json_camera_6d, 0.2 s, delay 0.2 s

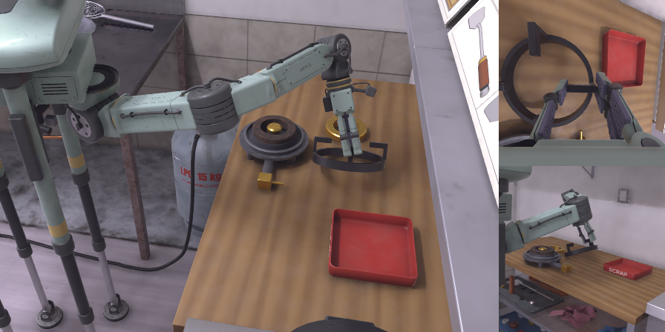R 259 -51 1311, 23 95 21, -16 25 -95, 47. Base. Camera 912, 2 -78 -63
{"arm": {"position": [0.259, -0.051, 1.311], "rotation": [0.960, -0.188, -0.208, -0.157, 0.253, -0.955], "gripper": 0.047}, "base": [0.000, 0.000, 0.000]}

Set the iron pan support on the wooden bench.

{"arm": {"position": [0.252, -0.002, 1.319], "rotation": [0.947, -0.154, -0.282, -0.173, 0.494, -0.852], "gripper": 0.037}, "base": [0.000, 0.000, 0.000]}
